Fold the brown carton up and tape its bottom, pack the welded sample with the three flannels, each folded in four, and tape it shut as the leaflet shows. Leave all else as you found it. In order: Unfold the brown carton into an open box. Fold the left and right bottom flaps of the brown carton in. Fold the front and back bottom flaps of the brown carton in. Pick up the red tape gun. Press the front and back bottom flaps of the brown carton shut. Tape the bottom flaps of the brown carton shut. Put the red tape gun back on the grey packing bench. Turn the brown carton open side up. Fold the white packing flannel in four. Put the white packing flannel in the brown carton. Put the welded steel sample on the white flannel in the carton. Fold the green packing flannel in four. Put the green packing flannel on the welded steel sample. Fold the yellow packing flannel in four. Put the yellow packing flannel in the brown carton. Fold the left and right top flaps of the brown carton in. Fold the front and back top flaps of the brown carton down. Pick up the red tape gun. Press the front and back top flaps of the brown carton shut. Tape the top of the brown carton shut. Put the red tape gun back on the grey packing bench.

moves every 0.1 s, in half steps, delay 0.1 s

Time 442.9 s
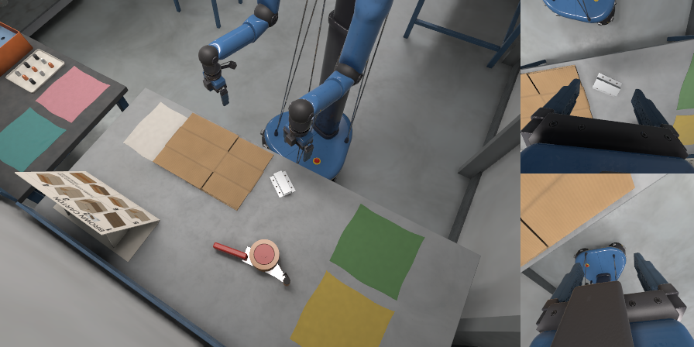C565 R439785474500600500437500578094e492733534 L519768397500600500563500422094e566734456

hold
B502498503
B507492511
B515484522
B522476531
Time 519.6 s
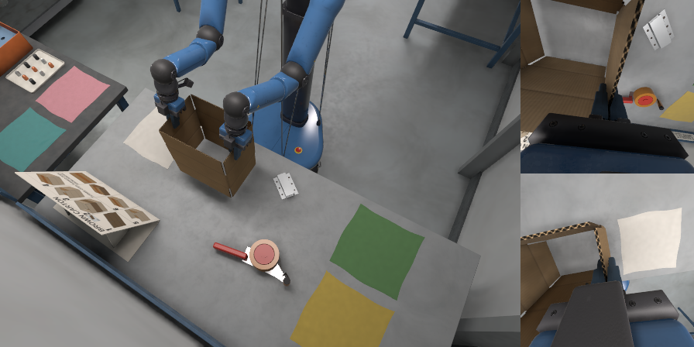C565 R407749415488598483414499552007e439724494 L464749381488598483586502448007e517726448

R500514500 L500514500
L502502501500500500500
hold
hold
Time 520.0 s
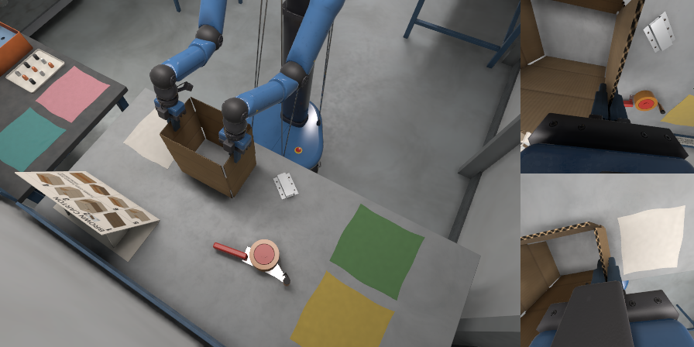C565 R407753414490598486414498551007e439723493 L464753380489598486586502449007e516725447

R500502500 L500500500
R500504500500500500540 L500502500500500500540
R500502500500500500540 L500502500500500500540
R502498501500500500540 L499500502500500500540
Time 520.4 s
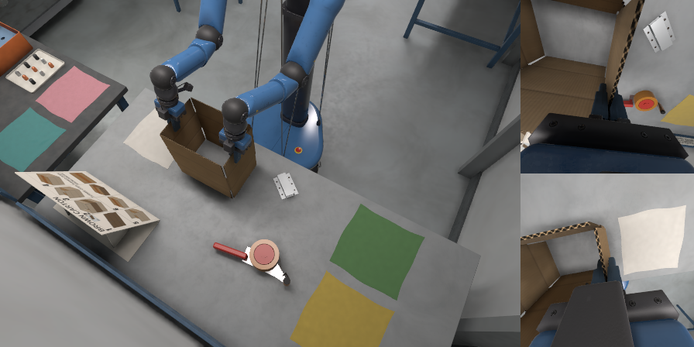C565 R407753414490598486414498552007e439723493 L464753380490598486586502449007e516725447

R502498501500500500540 L501498503500500500540
R499498502500500500540 L502498501500500500532
R499500502500500500528 L500500500
R500500500
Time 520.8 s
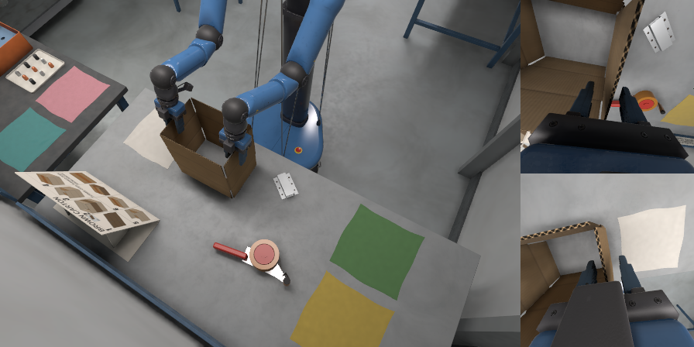C565 R407753414490598486414499552047e439723493 L464753380490598486586502449050e516725447

hold
hold
hold
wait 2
R504498498 L496498502
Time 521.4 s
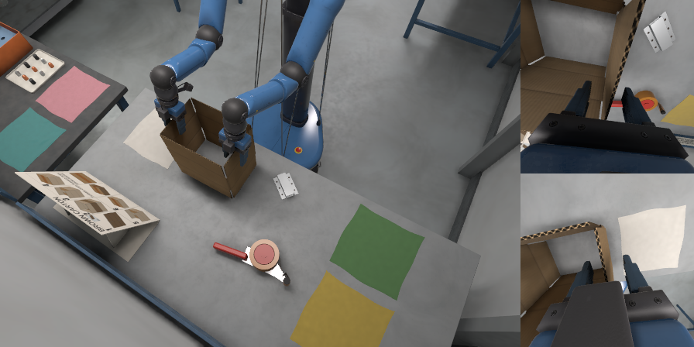C565 R407753414490598486414499552057e439723493 L464753380490598486586502449056e516725447

R510498495 L491498506
R515498491 L485498509
R521498489499500497500 L481498512499500497500
R525496487497500493500 L475498513500500500500
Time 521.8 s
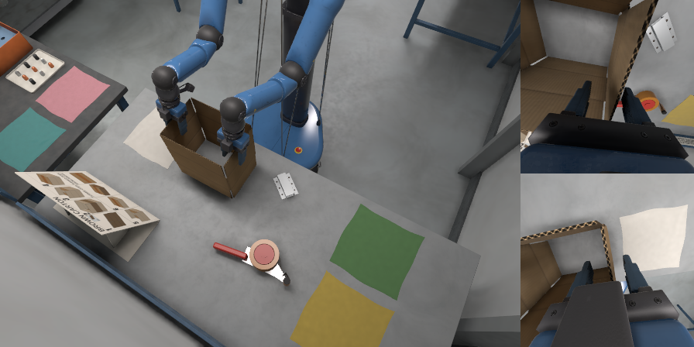C565 R409753413490598486414498552057e440722492 L462753382490598486586502448056e515725447

R526496485496500491500 L472496515502500504500
R529496483496500488500 L470496519507500507500
R532498482493498484500 L468496520511500512500
R536502480491498480500 L466500521513500517500
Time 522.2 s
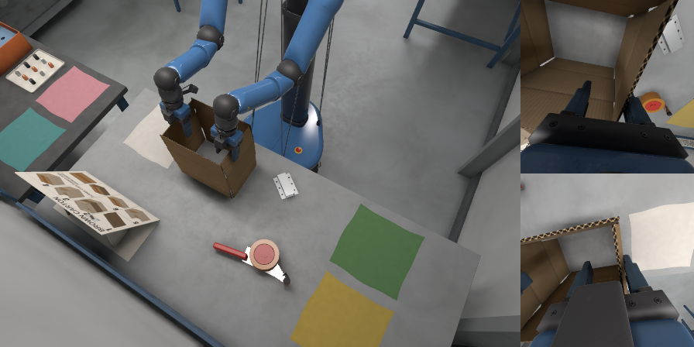C565 R414752410495599484415504552057e440721491 L457752384489598487586503449057e513723448

R536506480491500480500 L465506523514500518500
R533512481492500479500 L467514522516502519500
R528520485492498479500 L471520520516502517500
R522524488495498485500 L477524514513500510500
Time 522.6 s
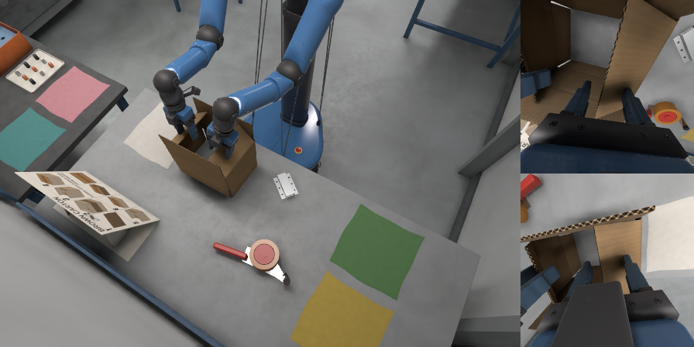C565 R421754406509597479416519551058e440721490 L450754389476597498584519450057e513723447

R515526491500500493500 L484526511508500505500
R510522492500500496500 L489524507505502503500
R508518495500498496500 L492520505
hold
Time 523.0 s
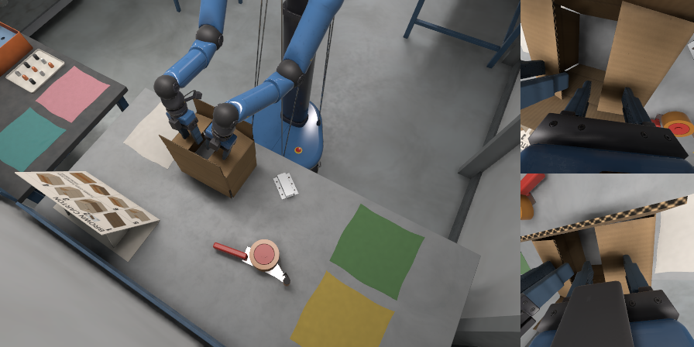C565 R424758404515596478417525550057e440721490 L446758391473596503583525450057e513723447

hold
hold
R503508495
L496508502
R502512497499500497500 L498512503504500500500
